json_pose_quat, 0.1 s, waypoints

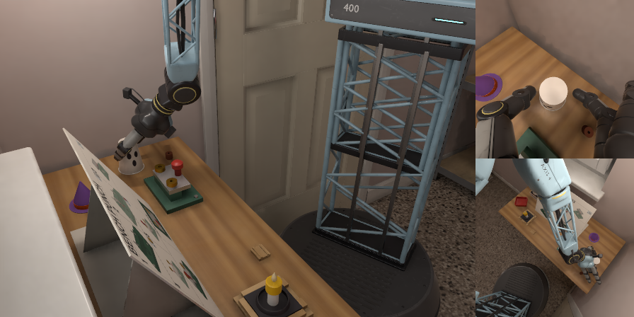R 457 -535 795, 16 -63 -76, -97 -24 0, 70, tips 0 -48 176, 30 125 157, 0 45 178, -30 125 156. Base. Camera 1122 295 1392, -69 -49 -53, -57 82 -1
{"arm": {"position": [0.457, -0.535, 0.795], "rotation": [0.212, 0.740, -0.578, 0.271], "gripper": 0.070, "thumb": [0.000, -0.048, 0.176], "index": [0.030, 0.125, 0.157], "middle": [0.000, 0.045, 0.178], "ring": [-0.030, 0.125, 0.156]}, "base": [0.000, 0.000, 0.000]}

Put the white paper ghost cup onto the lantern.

{"arm": {"rotation": [0.214, 0.736, -0.582, 0.270], "gripper": 0.071, "index": [0.030, 0.124, 0.157], "ring": [-0.030, 0.124, 0.157]}, "base": [-0.001, 0.000, 0.000]}
